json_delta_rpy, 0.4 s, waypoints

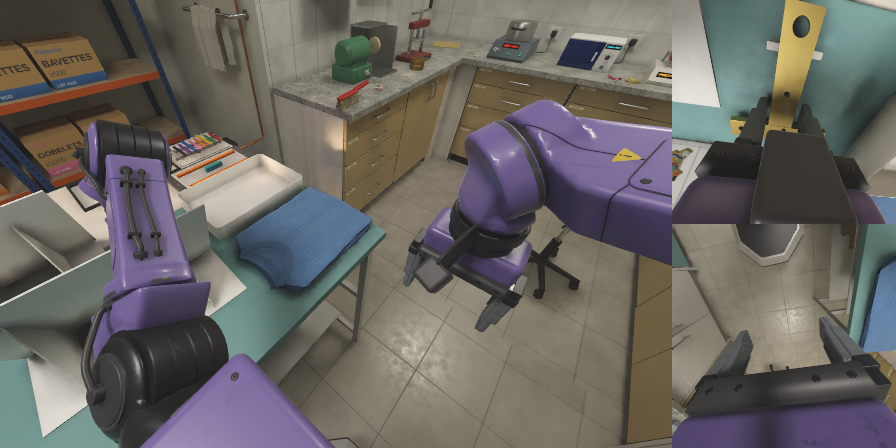R 354 54 279, 0 0 -100, 0 100 0, 94. L 164 781 24, 0 0 -100, 100 -4 0, 46. Base. Head 39 45. Camera 113 52 605, 55 45 -71, 63 -78 0

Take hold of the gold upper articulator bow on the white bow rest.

{"right": {"position": {"x": 0.0, "y": -0.2, "z": 0.0}}, "left": {"position": {"x": -0.1, "y": 0.3, "z": 4.2}, "grip": 0.27}, "base": {"forward": 0.2, "left": 0.0, "turn_left": 0.0}}
